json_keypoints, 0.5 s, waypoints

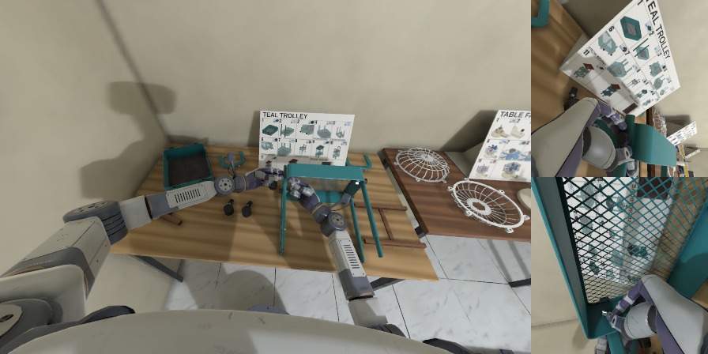R 578 -55 146, 29 84 45, 87 -5 -48, 0, tips 17 39 124, 16 52 126, 7 45 65, -10 42 57, -21 41 52. L 583 -12 162, 0 -100 2, -87 0 50, 26, tips 15 -26 125, 23 -67 125, 6 -68 126, -10 -40 64, -21 -39 58. Base. Head 5 49. Camera 127 7 678, 65 5 -76, 8 -100 0
{"right": {"points": [542.2, -156.0, 92.5, 568.8, -54.2, 151.0, 586.3, -55.2, 141.4], "thumb": [16.8, 38.7, 124.4], "index": [16.5, 52.3, 125.6], "middle": [6.8, 44.9, 64.7], "ring": [-9.7, 42.1, 57.3], "little": [-21.2, 40.6, 52.2]}, "left": {"points": [582.5, 108.2, 160.0, 562.9, -11.6, 173.3, 603.0, -11.8, 150.2], "thumb": [14.8, -25.9, 124.7], "index": [23.4, -66.8, 125.3], "middle": [6.3, -67.6, 125.5], "ring": [-9.9, -40.4, 63.7], "little": [-21.0, -38.6, 57.6]}, "base": [0.0, 0.0, 0.000], "head": [0.082, 0.859]}

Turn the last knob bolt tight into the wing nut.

{"right": {"points": [542.5, -156.4, 92.9, 569.2, -54.6, 151.4, 586.7, -55.6, 141.7], "thumb": [18.2, 45.2, 122.4], "index": [17.4, 44.4, 122.8], "middle": [6.8, 44.9, 64.8], "ring": [-9.8, 42.1, 57.1], "little": [-21.6, 40.9, 51.7]}, "left": {"points": [583.6, 108.8, 159.3, 578.1, -11.1, 182.6, 589.7, -11.3, 137.3], "thumb": [14.7, -26.2, 124.7], "index": [23.4, -67.3, 125.6], "middle": [6.3, -67.0, 125.6], "ring": [-9.9, -40.4, 65.7], "little": [-20.8, -38.6, 58.5]}, "base": [0.0, -0.1, 0.000], "head": [0.083, 0.859]}
